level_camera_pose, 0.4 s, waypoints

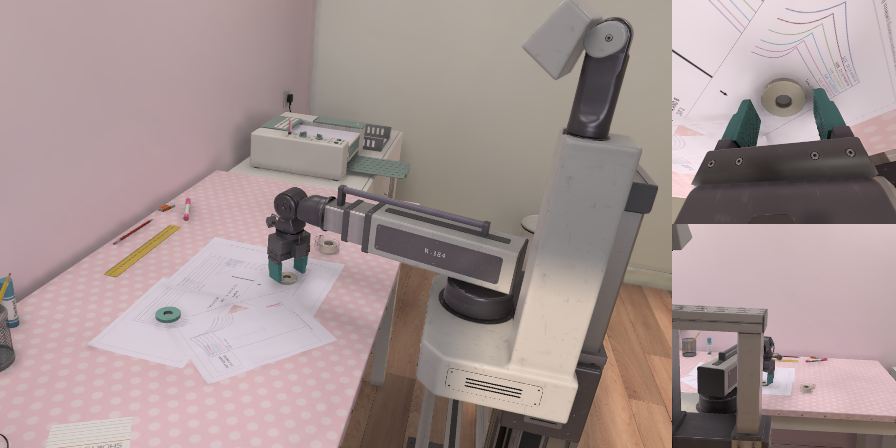R -66 696 1272, 0 100 1, 73 0 68, 67. Camera 724, 3 40 92, 100 -8 0
R484674568500600501573500568067

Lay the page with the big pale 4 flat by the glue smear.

R448674584
